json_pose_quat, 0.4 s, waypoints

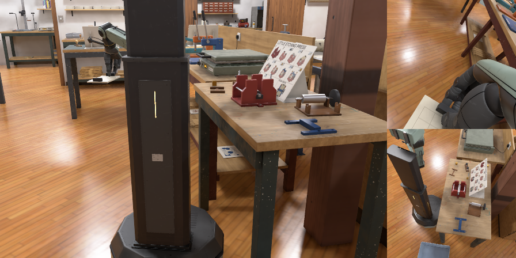R 433 389 968, -14 8 -99, 99 -6 -14, 7, tips 19 42 148, 31 67 149, 7 70 149, -14 52 67. Base. Camera -1507 -285 1300, 94 9 -32, 10 -100 0
{"arm": {"position": [0.433, 0.389, 0.968], "rotation": [0.076, -0.727, -0.682, 0.022], "gripper": 0.007, "thumb": [0.019, 0.042, 0.148], "index": [0.031, 0.067, 0.149], "middle": [0.007, 0.070, 0.149], "ring": [-0.014, 0.052, 0.067]}, "base": [0.000, 0.000, 0.000]}

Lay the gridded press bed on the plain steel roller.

{"arm": {"position": [0.446, 0.236, 1.014], "rotation": [0.075, -0.799, -0.596, 0.018], "gripper": 0.000, "thumb": [0.023, 0.073, 0.135], "index": [0.028, 0.056, 0.145], "middle": [0.007, 0.055, 0.141]}}
